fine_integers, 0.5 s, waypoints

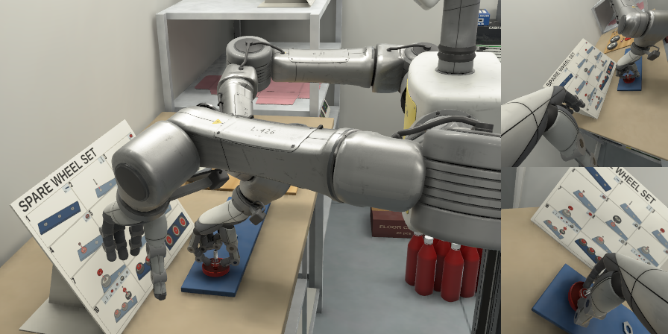R 493 125 31, 2 -2 -100, 100 -1 2, 9, tips 17 33 122, 18 69 124, 7 48 69, -11 46 61. L 501 444 231, 0 0 -100, -71 70 0, 104, tips 9 10 133, 25 -112 135, 6 -113 135, -11 -113 131. Base. Camera 190 1121 708, 20 -89 -41, -98 -20 -4
49339,12492,3115,22146,21864,75,947,1676,3270,12190,1806,6853,12365,701,4822,6891,-1079,4587,6086,50092,44354,23088,-12104,28980,-71,10370,876,998,13307,2487,-11245,13485,648,-11258,13531,-1134,-11325,13128,0,0,0

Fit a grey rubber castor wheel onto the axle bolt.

49563,12092,5179,22138,21865,72,2275,1555,2288,12191,1694,7856,12364,701,4771,7451,-1079,4437,6646,50103,44359,23079,-12102,28978,-59,10370,876,998,13307,2488,-11245,13485,650,-11258,13531,-1132,-11325,13128,-3,-3,-2
